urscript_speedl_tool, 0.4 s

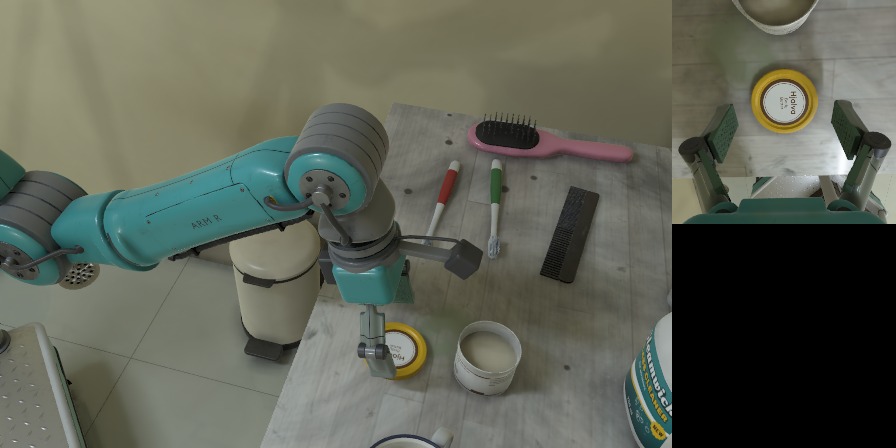R 62 583 408, 26 96 -7, -27 0 -96, 86. Camera 619, 0 72 70, 100 0 0

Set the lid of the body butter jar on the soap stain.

speedl(in_tool([-0.012, 0.000, 0.050, 0.00, 0.00, 0.00]), a=5)
rq_move(27)
